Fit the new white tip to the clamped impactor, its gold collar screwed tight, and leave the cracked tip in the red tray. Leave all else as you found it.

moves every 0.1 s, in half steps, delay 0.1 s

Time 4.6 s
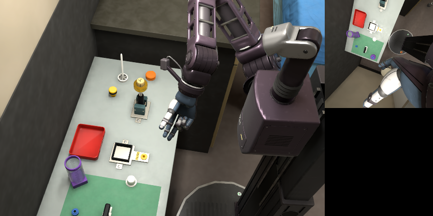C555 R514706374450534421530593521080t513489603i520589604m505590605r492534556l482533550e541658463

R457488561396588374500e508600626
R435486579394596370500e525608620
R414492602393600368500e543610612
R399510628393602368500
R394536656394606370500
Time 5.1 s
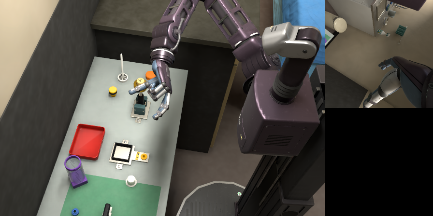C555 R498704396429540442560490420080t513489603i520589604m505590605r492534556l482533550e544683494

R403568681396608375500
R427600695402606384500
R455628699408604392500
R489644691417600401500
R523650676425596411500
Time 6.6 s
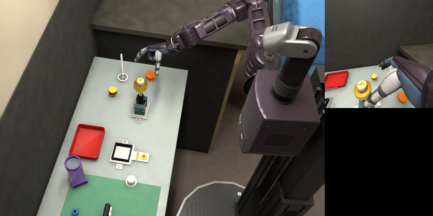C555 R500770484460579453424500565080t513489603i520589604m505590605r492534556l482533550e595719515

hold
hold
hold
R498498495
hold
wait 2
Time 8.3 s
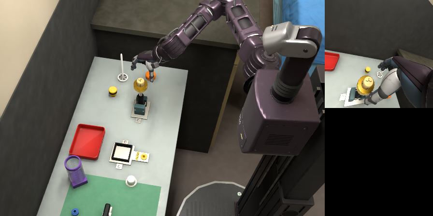C555 R496772476489598487424500565077t513494604i520584605m505585605r492534556l482533550e569714513

R492502482521500482500
R494502487512500488500
R499500494506500495500
hold
hold
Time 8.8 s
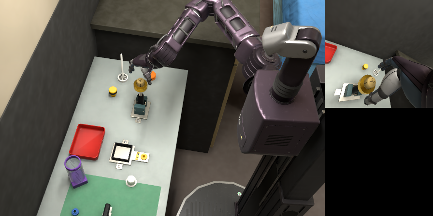C555 R494772473500600500424500565077t513494604i520584605m505585605r492534556l482533550e555710508

hold
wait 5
R501510497500490500500e509498505
R501522497500482500500
R502532499500474500500
R502538499500468500500
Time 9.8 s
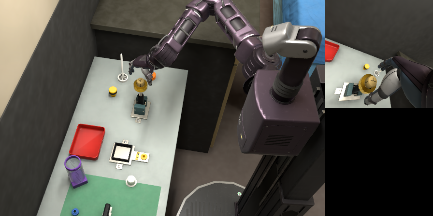C555 R494774473500600500420500560077t513494604i520584605m505585605r492534556l482533550e556710509

R501542497500464500500
R501540497500466500500
R501532497500474500500
R501520497501484502500
R501510497501492502500
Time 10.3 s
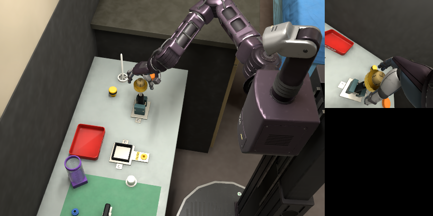C555 R494783473500600500407501538077t513494604i520584605m505585605r492534556l482533550e560714510

R501502497
hold
hold
R499500498t500506500i500495500m500495500
R497500497
R497500497t500506500i500495500m500495500
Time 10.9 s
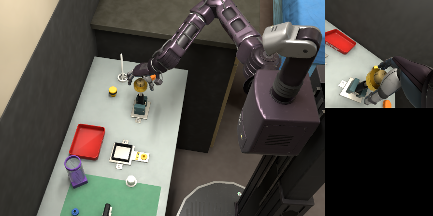C555 R494785473500600500406500533074t513496604i520583605m505584605r492534556l482533550e560714511

Rt500506500i500495500m500495500
Rt500506500i500495500m500495500
Rt500506500i500495500m500495500
Rt500505500i500495500m500495500
Rt500505500i500495500m500495500
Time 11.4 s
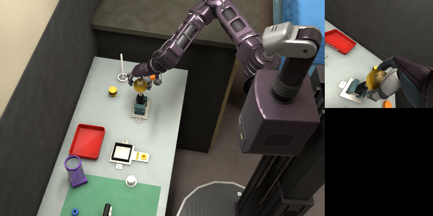C555 R494786473500600500406500533056t513506604i520574605m505575605r492534556l482533550e560714510

Rt499500500i500495500m500495500
Ri500495500m500495500
Rt500501500i501500500m500499500
Rt501518499i500493500m500494499r500500499l500500499
Rt503534493i499486498m500486497r500500497l500500498
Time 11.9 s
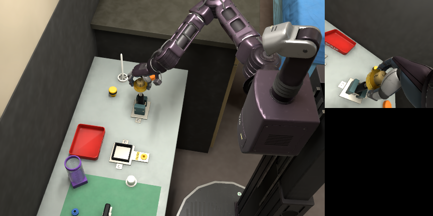C555 R494786473500600500406500533050t512506604i520569605m505570605r492534556l482533550e560714510

Rt504544486i498479496m499480494
Rm499479494l501500498
R499498498500496500500t504543484i497477495m499477493r500500498l501500498
R499498498500478500500r500500498
R499500498500454500500r500500498l500500498
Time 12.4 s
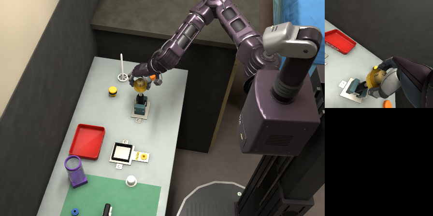C555 R494786473500600500405500532045t513510605i520568606m504569605r492534553l483533547e560714510

R499500498499430498500
R501500497499416498500t499543484i500476495r500500498l500500498
R500500496500414500500t495542484r500500498
R502500495501420502500t493542484i500475494r500500498l500501498
R500500496501428502500e501504502
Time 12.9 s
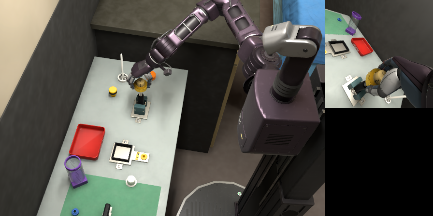C555 R494786474501600500402501483044t521511605i519569605m502567605r492534550l482533545e567714513

R499500498500428500500t497543484i498477495r500501499
R499500498500424500500
R499500498500418500500
R499498498500412500500
R498498496500400500500m502479493r500501499l500501500
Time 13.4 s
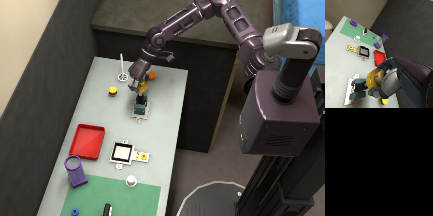C555 R494786473500600500438501422045t512510605i521567605m504568605r492534548l482534543e564715512

R498498496498398501500
R498498496497410499500
R498498495499436498500
R498498495502466499500
hold
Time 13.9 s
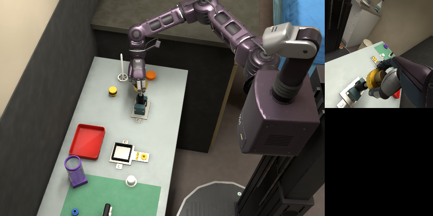C555 R494785474500600499508499400045t511510604i522567605m507569605r492535547l482535543e550718506

hold
Rt502536490i496482497m499482496r500501499
R499498494t500514498i498493499m500493499r500501500
Rt500499500i500501500m500501500r500499500
Rt500498500i501503500m500503500r500499500
Rt499497500i500505500m500505500
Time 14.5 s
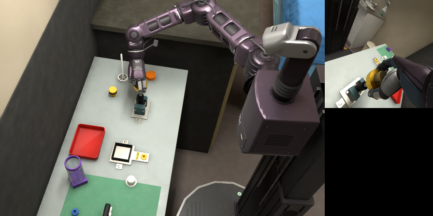C555 R494785473500600500513500401049t512507605i522568605m507570605r492535547l482535543e549719505

Rt500486499i499515500m500515500r500499502l500499503
Rt500486499i499512500m499511500r500499505
Rt501492499i498506499m499505499
Rt501501500m499499500l501498503
R502498495r500500502l501499503
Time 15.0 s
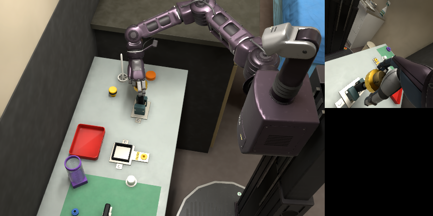C555 R494785473500600500513500401076t512493604i521581605m506582605r492534551l482534546e549719505

R501496488
R501496482t500502501r500500502
R498494481l500500501
R494494476t500501500r500500502l500500501
R488494473
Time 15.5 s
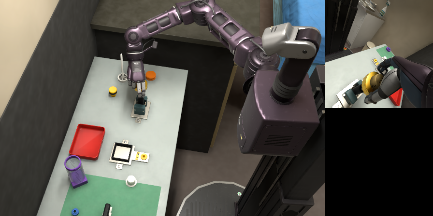C555 R494785470500600500513500401073t513495604i520581605m506581606r492534554l482533549e548718505

R486494464t499505501
R486494458t498509502
R494494452500504500500t500511502
R504496455500510500500t504514503
R515496465500514500500t508514503
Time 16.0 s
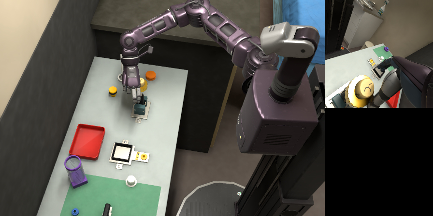C555 R490784462500600500512500401075t504493603i520581605m506581606r492534555l482533550e544718502

R523498477500516500500t511511502
R529500487500516500500t512505501
R531502495499516498500t513500501
R529502507499516498500t512495500
R526502515500518500500t509492500
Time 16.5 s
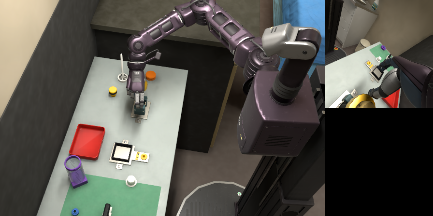C555 R494783457500600500501500400059t511509605i520581605m506581606r492534555l482533550e548718505

R519502524500516500500t505489499
R509502531500516500500t501487499
R498502534500516500500t497486499
R486500532500514500500t495486498
R475500527500514500500t491489498
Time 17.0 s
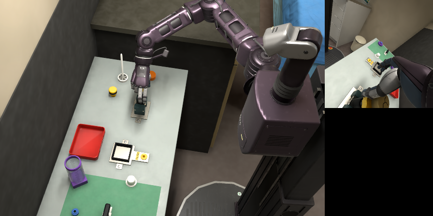C555 R498784463500600500487500401066t524502605i520581605m506581606r492534555l482533550e556718509

R465500520500514500500t489493499
R460500509500514500500t488498500
R459498496500514500500t490504501e473496488
R462498484500514500500t489510502
R469498474500514500500t491513502
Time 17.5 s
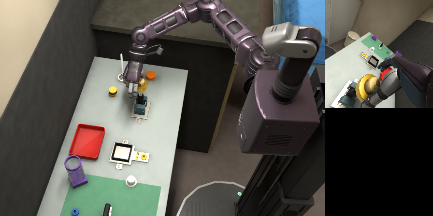C555 R489784468500600500473500404080t514485601i520581605m506581606r492534555l482533550e553718507

R480500465500514500500t496515502
R492500462500514500500t503514502
R505498467500514500500t507510502
R516498471500516500500t509506502
R524500481500516500500t511502502
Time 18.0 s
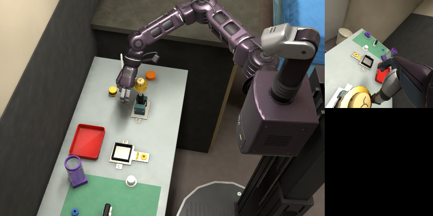C555 R485783461500600500463500407066t503502603i520581605m506581606r492534555l482533550e549717505

R530500489500516500500t512498501
R531500501500516500500t512494501
R531502510500516500500t509490500
R526502524500516500500t506487499
R518504531500516500500t502484498
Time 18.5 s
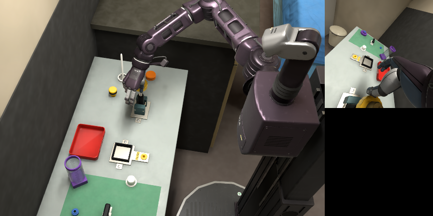C555 R491783459500600500452500412058t517510605i520581605m506581606r492534555l482533550e555715508

R505502537500514500500t496483498
R495502537500514500500t495485498e516498506
R482500534500514500500t494490498e502494504
R472500526500514500500t492496499
R465500515500514500500t491501500
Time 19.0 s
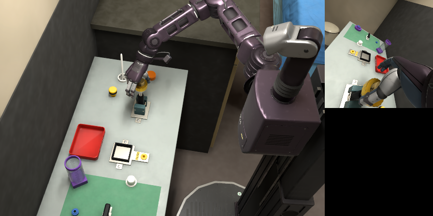C555 R491783468500600500439500420079t523488602i520581605m506581606r492534555l482533550e561715511

R461500506500514500500t487505502
R461498496500514500500t486510502
R463500481501514502500t490514503
R473500473501514502500t497516503
R484500468500516500500t504514503
